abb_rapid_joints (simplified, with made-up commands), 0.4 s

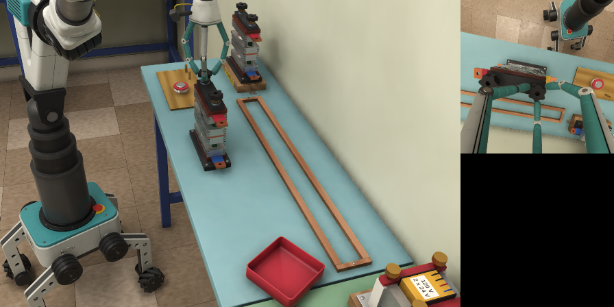R joints 26 135 -17 124 -51 74 142, 334 -368 220, 0 0 -100, 62 78 0, 36, tips 0 -23 199, 22 12 199, -22 13 199. Torso joints 249. Camera -305 -1292 828, 49 62 -61, 80 -60 4
MoveAbsJ [26.0,134.5,-17.3,123.7,-50.7,73.5,141.8], v10, fine, tool0;
g_MoveTo 36.2;
Set_thumb [0.0,-23.0,199.0];
Set_index [21.8,12.4,199.4];
Set_middle [-22.0,12.8,199.2];
Set_torso [248.8];

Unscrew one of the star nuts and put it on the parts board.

MoveAbsJ [27.0,129.4,-14.8,123.4,-54.2,77.7,137.0], v60, fine, tool0;
g_MoveTo 18.4;
Set_thumb [0.0,-16.2,197.2];
Set_index [11.8,6.6,196.6];
Set_middle [-12.7,7.4,196.4];
